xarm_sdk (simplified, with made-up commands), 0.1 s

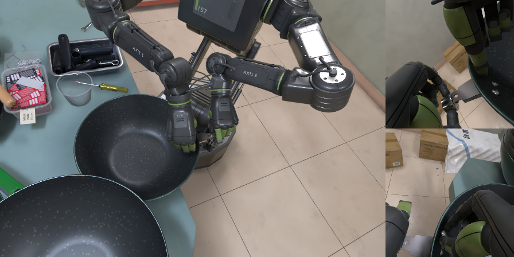R 483 157 105, -23 23 -95, 87 48 -9, 0, tips 15 37 124, 16 59 125, 7 44 71, -10 40 63, -21 40 57. L 419 200 86, 21 17 -96, -74 -61 -27, 12, tips 17 -28 107, 17 -65 109, 6 -44 63, -10 -43 57, -22 -42 51. Camera 849 244 750, -53 -15 -83, -48 86 16
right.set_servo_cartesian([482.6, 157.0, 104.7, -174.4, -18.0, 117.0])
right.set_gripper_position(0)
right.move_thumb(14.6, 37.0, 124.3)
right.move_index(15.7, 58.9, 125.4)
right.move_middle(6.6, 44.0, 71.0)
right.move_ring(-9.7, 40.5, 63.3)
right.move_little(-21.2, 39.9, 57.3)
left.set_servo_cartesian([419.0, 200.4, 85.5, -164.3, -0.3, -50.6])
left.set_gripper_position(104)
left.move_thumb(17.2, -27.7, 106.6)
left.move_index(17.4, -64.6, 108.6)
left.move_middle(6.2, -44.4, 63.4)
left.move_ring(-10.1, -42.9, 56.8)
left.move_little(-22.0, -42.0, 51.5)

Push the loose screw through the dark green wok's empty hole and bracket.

right.set_servo_cartesian([482.3, 157.4, 104.3, -174.4, -18.0, 117.0])
right.move_thumb(15.6, 39.4, 123.8)
right.move_index(16.6, 56.4, 124.7)
right.move_middle(6.5, 43.9, 70.5)
right.move_ring(-10.5, 41.2, 62.4)
right.move_little(-21.0, 39.9, 57.2)
left.set_servo_cartesian([419.1, 200.6, 85.8, -164.2, -0.2, -50.6])
left.set_gripper_position(0)
left.move_thumb(16.9, -29.8, 105.6)
left.move_index(18.4, -58.5, 105.5)
left.move_middle(6.1, -44.4, 63.5)
left.move_ring(-10.4, -43.2, 56.3)
left.move_little(-21.6, -41.9, 51.5)
